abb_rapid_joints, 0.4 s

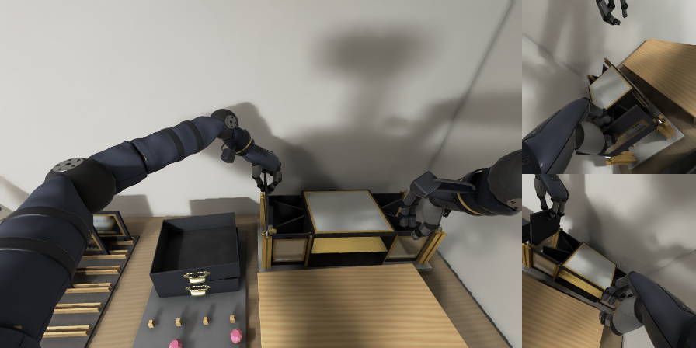R joints -37 135 38 120 81 -43 64, 520 -199 333, 0 0 -100, 99 17 0, 17, tips 15 31 124, 24 63 125, 7 63 125, -10 40 66, -21 39 59. L joints 88 31 -85 62 113 -64 -52, 660 129 265, 5 0 -100, -24 97 -1, 1, tips 15 -39 124, 24 -54 125, 7 -54 125, -11 -43 56, -22 -42 51. Torso joints 760. Base. Head 13 35. Camera 136 20 689, 80 19 -57, 23 -97 0
T_ROB_R: MoveAbsJ [-37.4,135.1,37.6,119.7,81.4,-43.3,64.0], vmax, fine, tool0;
T_ROB_R: g_MoveTo 16.9;
T_ROB_R: Set_thumb [15.1,31.2,123.9];
T_ROB_R: Set_index [24.1,63.0,125.2];
T_ROB_R: Set_middle [6.5,63.2,125.1];
T_ROB_R: Set_ring [-9.7,40.5,65.9];
T_ROB_R: Set_little [-21.0,39.0,59.5];
T_ROB_L: MoveAbsJ [87.5,30.7,-85.4,61.9,113.1,-64.4,-51.7], vmax, fine, tool0;
T_ROB_L: g_MoveTo 0.6;
T_ROB_L: Set_thumb [15.4,-38.5,124.3];
T_ROB_L: Set_index [23.7,-54.4,125.2];
T_ROB_L: Set_middle [6.6,-53.9,125.2];
T_ROB_L: Set_ring [-10.5,-42.5,55.7];
T_ROB_L: Set_little [-22.0,-42.0,50.9];
Set_torso [760.4];
Set_base [0.0,0.0,0.0];
Set_head [13.4,35.0];

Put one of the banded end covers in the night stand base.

T_ROB_R: g_MoveTo 17.0;
T_ROB_R: Set_thumb [15.0,31.3,124.0];
T_ROB_R: Set_index [24.0,63.4,125.2];
T_ROB_R: Set_middle [6.5,63.6,125.1];
T_ROB_R: Set_ring [-9.8,40.6,65.4];
T_ROB_R: Set_little [-21.2,39.4,59.3];
T_ROB_L: MoveAbsJ [85.3,30.1,-85.0,60.4,112.9,-63.9,-53.7], vmax, fine, tool0;
T_ROB_L: g_MoveTo 0.0;
T_ROB_L: Set_thumb [17.4,-48.5,121.3];
T_ROB_L: Set_index [22.7,-49.6,123.4];
T_ROB_L: Set_middle [6.1,-49.2,123.1];
T_ROB_L: Set_ring [-10.7,-42.8,55.4];
T_ROB_L: Set_little [-21.2,-41.2,51.7];
